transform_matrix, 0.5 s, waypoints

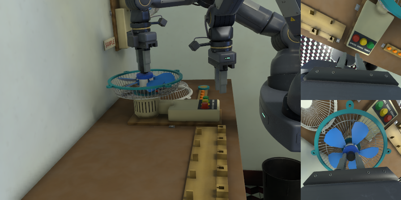R 567 18 187, 0 0 -100, -75 66 0, 26. L 312 49 121, 0 0 -100, 34 -94 0, 28. Base. Camera 311 1009 407, 23 -92 -31, -97 -21 -8
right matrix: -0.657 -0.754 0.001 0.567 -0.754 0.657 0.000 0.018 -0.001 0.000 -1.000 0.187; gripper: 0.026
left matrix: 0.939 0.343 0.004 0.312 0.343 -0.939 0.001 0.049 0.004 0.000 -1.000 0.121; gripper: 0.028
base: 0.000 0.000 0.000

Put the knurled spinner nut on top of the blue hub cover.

right matrix: -0.981 0.195 0.000 0.567 0.195 0.981 0.000 0.018 0.000 0.000 -1.000 0.186; gripper: 0.018
left matrix: 0.939 0.343 0.004 0.311 0.343 -0.939 0.002 0.049 0.004 0.000 -1.000 0.121
